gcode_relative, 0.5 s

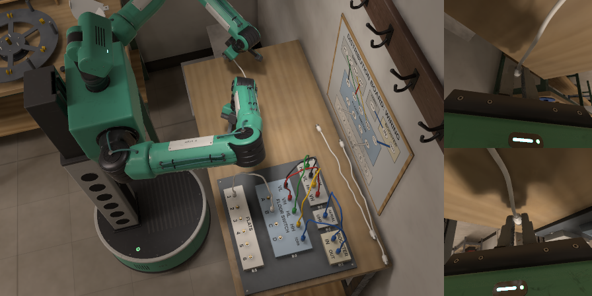R 451 -96 27, -36 -43 -83, 76 -65 0, 13. L 522 280 59, -35 45 -82, -78 -62 -1, 13. Base. Camera 339 -1004 1542, 4 50 -87, 97 -22 -9

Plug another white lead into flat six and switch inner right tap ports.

T1 G91 G1 X-2.6 Y-25.6 Z83.9 A11.8 B-9.5 C-1.0 S0.0
T2 G91 G1 X-2.4 Y-22.1 Z54.3 A-12.0 B-9.9 C1.4 S0.0
